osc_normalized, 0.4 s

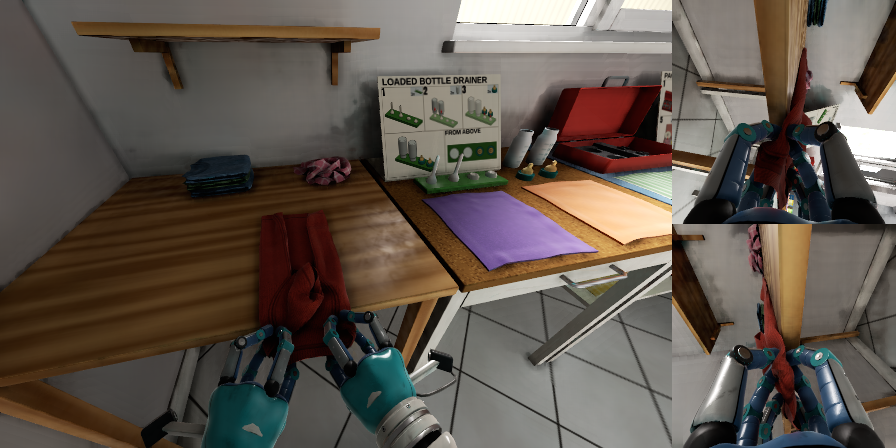R 329 -56 762, 95 27 -17, -31 69 -65, 11, tips 0 -13 121, 10 0 120, 0 11 121, -11 0 121. L 329 36 760, 95 -28 -17, 32 68 66, 10, tips 0 13 121, 12 0 121, 0 -11 121, -11 0 121. Base. Head -11 37. Camera 161 -17 1077, 78 -16 -60, -20 -98 0

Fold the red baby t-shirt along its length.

[0.008, -0.011, 0.136, -0.003, 0.258, -0.002, 1.00, 0.000, 0.000, 0.000, 0.000, 0.000, 0.000, 0.000, 0.000, 0.000, 0.000, 0.000, 0.000, 0.009, 0.014, 0.139, 0.007, 0.253, 0.001, 1.00, 0.000, 0.000, 0.000, -0.006, 0.000, 0.000, 0.000, 0.000, 0.000, 0.000, 0.000, 0.000, 0.000, 0.000, 0.000, 0.000, 0.000]
